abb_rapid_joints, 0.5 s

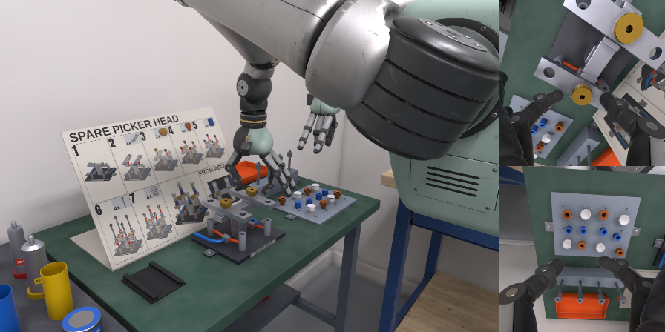R joints 132 50 -132 119 -71 18 55, 466 -290 177, 1 0 -100, -14 99 0, 42, tips 0 -32 145, 23 102 130, 0 29 146, -23 102 130. L joints 115 4 -119 97 -60 21 29, 494 -20 121, 0 0 -100, 90 44 0, 45, tips 0 32 145, 23 -90 138, 0 -31 147, -23 -93 137. Torso joints 760. Base. Camera -47 613 463, 62 -71 -33, -75 -66 2
T_ROB_R: MoveAbsJ [132.1,49.5,-131.6,119.2,-70.8,18.4,55.3], vmax, fine, tool0;
T_ROB_R: g_MoveTo 42.4;
T_ROB_R: Set_thumb [0.0,-31.5,144.6];
T_ROB_R: Set_index [23.0,101.6,130.2];
T_ROB_R: Set_middle [0.0,28.6,146.2];
T_ROB_R: Set_ring [-23.0,101.6,130.2];
T_ROB_L: MoveAbsJ [114.6,3.8,-118.6,97.0,-60.3,20.9,28.7], vmax, fine, tool0;
T_ROB_L: g_MoveTo 44.8;
T_ROB_L: Set_thumb [0.0,31.7,144.6];
T_ROB_L: Set_index [23.0,-90.4,137.8];
T_ROB_L: Set_middle [0.0,-30.8,146.6];
T_ROB_L: Set_ring [-23.0,-93.3,136.6];
Set_torso [759.7];
Set_base [0.0,0.0,0.0];

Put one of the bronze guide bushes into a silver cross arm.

T_ROB_R: MoveAbsJ [120.6,37.7,-126.1,111.5,-66.3,15.7,61.3], vmax, fine, tool0;
T_ROB_R: g_MoveTo 42.6;
T_ROB_R: Set_thumb [0.0,-31.1,144.5];
T_ROB_R: Set_index [23.0,103.3,129.3];
T_ROB_R: Set_middle [0.0,28.1,146.5];
T_ROB_R: Set_ring [-23.0,103.3,129.3];
T_ROB_L: MoveAbsJ [122.2,11.5,-116.4,104.5,-63.2,25.4,27.9], vmax, fine, tool0;
T_ROB_L: g_MoveTo 50.4;
T_ROB_L: Set_thumb [0.0,35.0,144.9];
T_ROB_L: Set_index [23.0,-103.6,127.9];
T_ROB_L: Set_middle [0.0,-33.2,146.8];
T_ROB_L: Set_ring [-23.0,-99.6,131.6];
Set_base [0.0,-0.1,0.0];
